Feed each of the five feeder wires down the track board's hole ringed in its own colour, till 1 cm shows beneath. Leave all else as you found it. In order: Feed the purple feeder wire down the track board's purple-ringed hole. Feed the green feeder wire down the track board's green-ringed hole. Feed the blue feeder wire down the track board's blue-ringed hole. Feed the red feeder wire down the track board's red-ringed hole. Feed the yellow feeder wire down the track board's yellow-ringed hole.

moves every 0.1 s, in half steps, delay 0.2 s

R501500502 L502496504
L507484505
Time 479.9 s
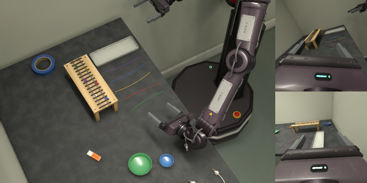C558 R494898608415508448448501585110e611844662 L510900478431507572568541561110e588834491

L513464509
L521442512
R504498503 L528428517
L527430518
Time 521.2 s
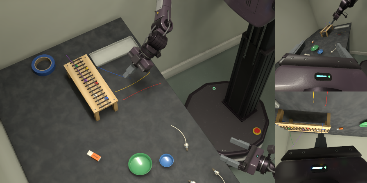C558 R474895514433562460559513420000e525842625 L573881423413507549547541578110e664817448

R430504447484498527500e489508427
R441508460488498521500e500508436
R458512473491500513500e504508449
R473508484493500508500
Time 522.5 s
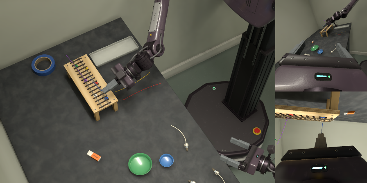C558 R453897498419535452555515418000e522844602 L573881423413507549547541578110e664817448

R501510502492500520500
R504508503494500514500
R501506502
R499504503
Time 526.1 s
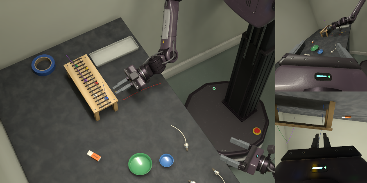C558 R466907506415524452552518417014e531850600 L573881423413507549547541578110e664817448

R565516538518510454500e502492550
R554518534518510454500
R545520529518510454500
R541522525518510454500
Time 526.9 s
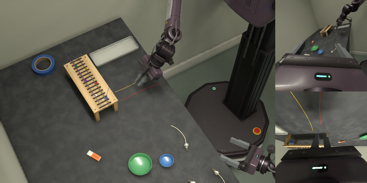C558 R490915520447582476548505412014e537851620 L573881423413507549547541578110e664817448

R530534521516510455500
R529532519517510456500
R526528516515508462500
R521524512511506468500
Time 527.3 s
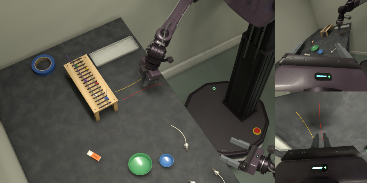C558 R497923524478597491541501409014e554859608 L573881423413507549547541578110e664817448

R516518510507504479500
R510510506505502487500
hold
hold
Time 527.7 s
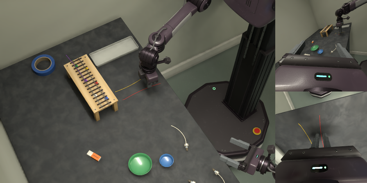C558 R501928526498600499538500407014e560860595 L573881423413507549547541578110e664817448

hold
hold
R513508509500502500500
R525518515
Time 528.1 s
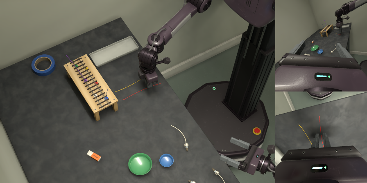C558 R501928526500600500538500407014e560860594 L573881423413507549547541578110e664817448

R522522514
R511522510
R504518505
R501512502
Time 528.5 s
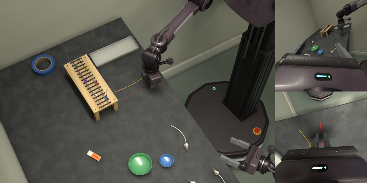C558 R505932528500600500537500407014e562860596 L573881423413507549547541578110e664817448

R500506500
R501504502
hold
R501502502500502500486
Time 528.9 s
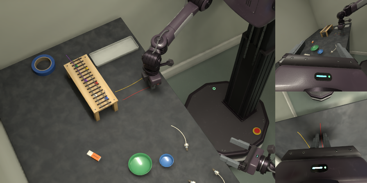C558 R506934528500600500537500407014e561860597 L573881423413507549547541578110e664817448

hold
R501502502500500500500
hold
hold
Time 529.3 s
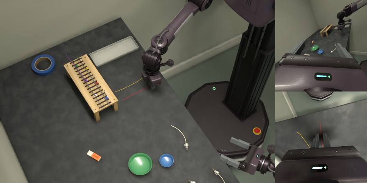C558 R506934528500600500536500407014e561860596 L573881423413507549547541578110e664817448

hold
R500502504
hold
hold
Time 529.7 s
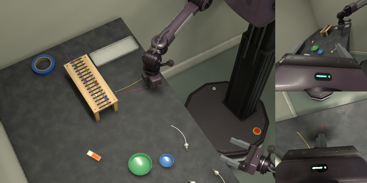C558 R506934528500600500536500407000e561860596 L573881423413507549547541578110e664817448

hold
R498488505497498504500
R495472507495498509500
R488452508494496516500
R482438513493494523500
R472432516490492529500
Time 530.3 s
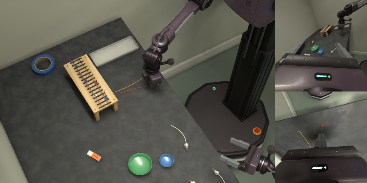C558 R505932528497600498537500407000e562860599 L573881423413507549547541578110e664817448

R462432518489490532500
R455436517487488533500
R450440515487488533500
R446446513488490535500
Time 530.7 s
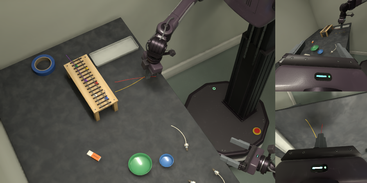C558 R499917531476597491543502410000e560859613 L573881423413507549547541578110e664817448

R442448508488490535500e429460561
R438454505487490533500e429456550
R434458501487490533500e434458538
R430464494488490535500
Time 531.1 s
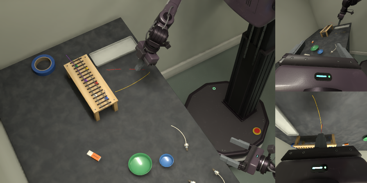C558 R487905533453586480549506413000e548852628 L573881423413507549547541578110e664817448

R426468489488490535500
R422474484487490533500
R418482477487490533500
R414490468488490535500
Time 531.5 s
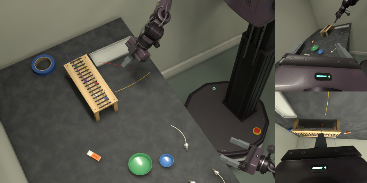C558 R471897531435569468554511416000e535844634 L573881423413507549547541578110e664817448

R413496462488490535500
R424504461490490529500
R437510466492492524500
R455512475493494517500
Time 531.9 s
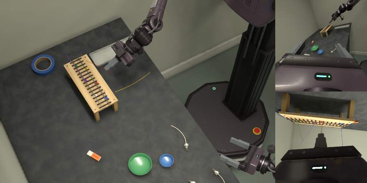C558 R452894524423547457556518419000e529844627 L573881423413507549547541578110e664817448

R474510484494496512500
R488506493
hold
hold
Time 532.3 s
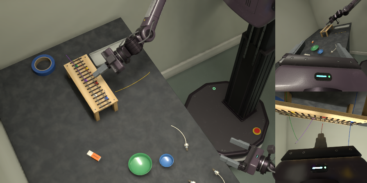C558 R441897518419534452557522421000e528846617 L573881423413507549547541578110e664817448

hold
R500506500495500507500
R497514499489500514500
R499514503490500516500
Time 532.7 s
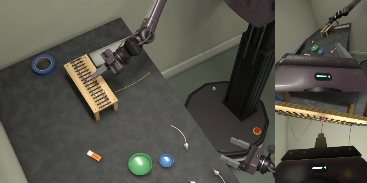C558 R441897518419532451557522421000e528846616 L573881423413507549547541578110e664817448

R502508504492500515500
R502508504
R500506504497500504500
R499504503
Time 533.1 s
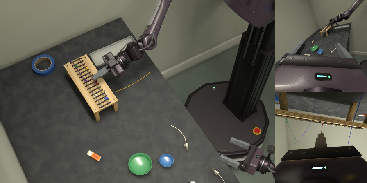C558 R441900517416520449554523419000e530849611 L573881423413507549547541578110e664817448

R501504502
R502504504
R502504504
R502502504
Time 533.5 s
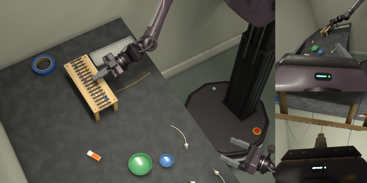C558 R440902517416519449554523419000e531850610 L573881423413507549547541578110e664817448

hold
hold
R503502505496500506500
R505506506494500510500
R507508505494500510500
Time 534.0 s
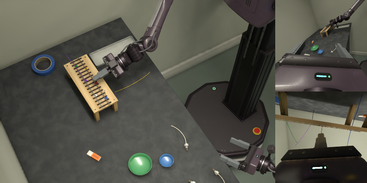C558 R441902518416519449554523419000e531850609 L573881423413507549547541578110e664817448

R505510506495500509500
R504512505495500504500
R502510504
R502508504
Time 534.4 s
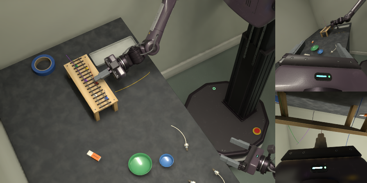C558 R442904518415511448553524418000e534852605 L573881423413507549547541578110e664817448

R500508504
hold
hold
hold
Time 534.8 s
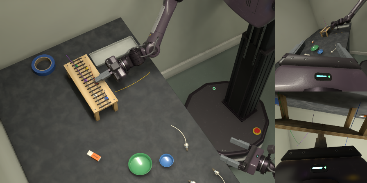C558 R442907518415510448553523418000e534852603 L573881423413507549547541578110e664817448

R502498504500500500514
hold
hold
hold
hold
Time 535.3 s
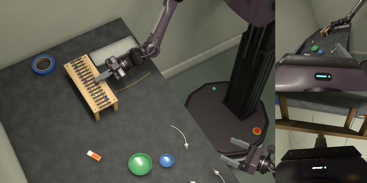C558 R442907518415510448553523418000e534852603 L573881423413507549547541578110e664817448

hold
R511500508499500498500
R529500519502502495500e500496533
R551498533506502486500e502492568
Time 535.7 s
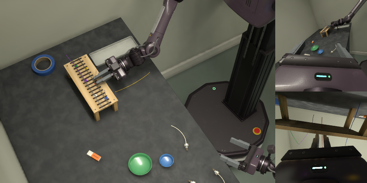C558 R442907518415510448553523418014e534852603 L573881423413507549547541578110e664817448

R572500543511502477500
R582506545517502470500
R583510540520500464500
R577512532522500458500
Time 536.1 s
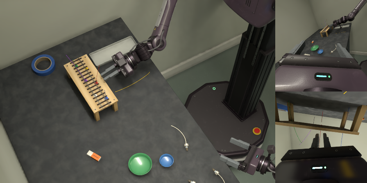C558 R452907524416522450554521418014e536851617 L573881423413507549547541578110e664817448

R565516524524502457500
R557518517524502457500
R549520514524502457500e494492510
R544522512523502456500
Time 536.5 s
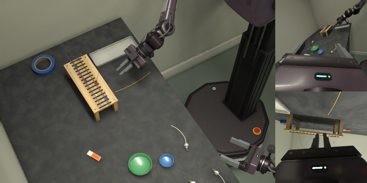C558 R470910531427553457559517421014e537846632 L573881423413507549547541578110e664817448

R538524510523504456500
R538528510524504457500
R536530509524502457500
R532532511523502456500
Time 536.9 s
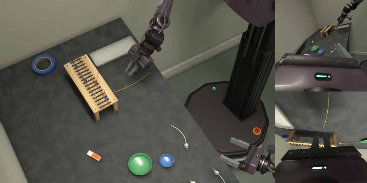C558 R480915534448580470562511422014e538847632 L573881423413507549547541578110e664817448

R533534513525502455500
R532534511522502458500
R527530509518502465500
R522524509515502471500
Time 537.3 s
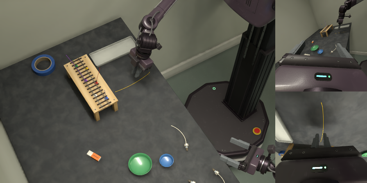C558 R487922536476596487564506423014e548856615 L573881423413507549547541578110e664817448

R517516507510502480500
R512510506506500488500
hold
R504500503502500499500
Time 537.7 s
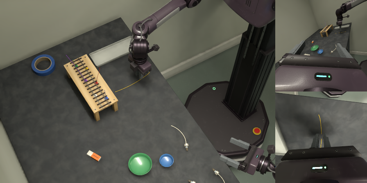C558 R492927538498600499563500423014e550858600 L573881423413507549547541578110e664817448

hold
hold
R511508510
R520518519
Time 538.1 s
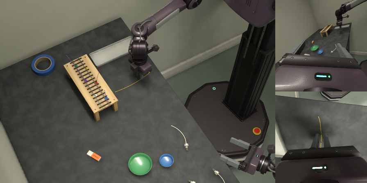C558 R492928538500600500563500423014e550858598 L573881423413507549547541578110e664817448

R519524517
R510522511
R503518507
R501510502
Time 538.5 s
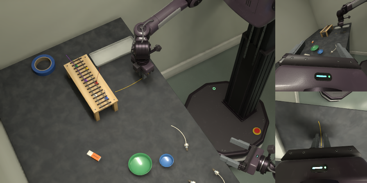C558 R495931540500600500563500423014e552859602 L573881423413507549547541578110e664817448

R501506502
R502506504
hold
R500502504500502500486
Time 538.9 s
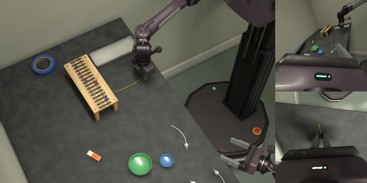C558 R496934540500600500563500423014e551858603 L573881423413507549547541578110e664817448

hold
hold
hold
hold
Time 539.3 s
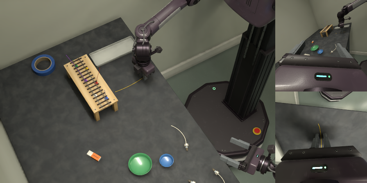C558 R496934540500600500563500422014e551858603 L573881423413507549547541578110e664817448

hold
hold
R498502505500500500500
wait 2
R498490505497500504500
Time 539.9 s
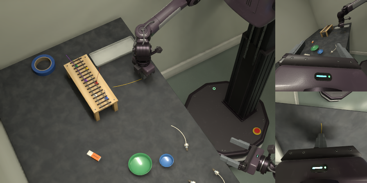C558 R496934540500600500563500422000e551858603 L573881423413507549547541578110e664817448

R495474507495502507500
R489452510491502513500
R481438516487502519500
R468432522483504524500
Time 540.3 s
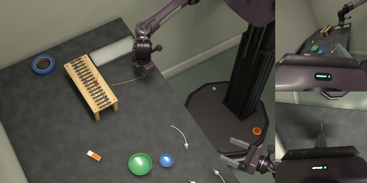C558 R495931541496600497562500422000e552859605 L572881423413507549547541578110e664817448

R458432527480504527500
R449434529478504528500
R444440527478504528500
R440446522478504528500
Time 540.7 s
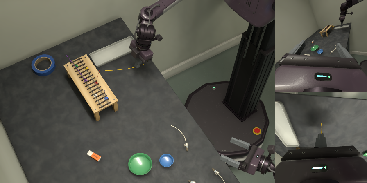C558 R487916546477596484560502420000e556858617 L573881423413507549547541578110e664817448

R436450520478504528500
R432454515479504530500
R430458511479504530500
R426464507478504528500
